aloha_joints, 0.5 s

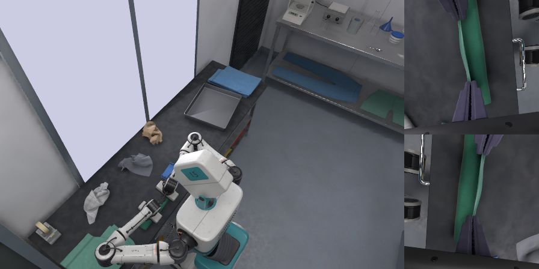R joints 91 16 -98 121 70 -87 14, 370 -11 36, 29 1 -96, 96 4 29, 2. L joints 92 43 -100 137 68 -85 8, 363 141 36, 29 1 -96, -96 -3 -29, 2. Torso joints 254. Base. Camera -202 532 1639, 33 -53 -78, -81 -58 6
[1.597, 0.743, -1.743, 2.387, 1.178, -1.491, 0.141, 0.01, 1.586, 0.276, -1.706, 2.108, 1.230, -1.519, 0.242, 0.01, 0.254, 0.000, 0.000, 0.000]

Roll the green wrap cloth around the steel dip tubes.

[1.595, 0.739, -1.746, 2.413, 1.154, -1.503, 0.175, 0.00, 1.587, 0.265, -1.712, 2.124, 1.215, -1.530, 0.272, 0.00, 0.254, 0.000, 0.000, 0.000]
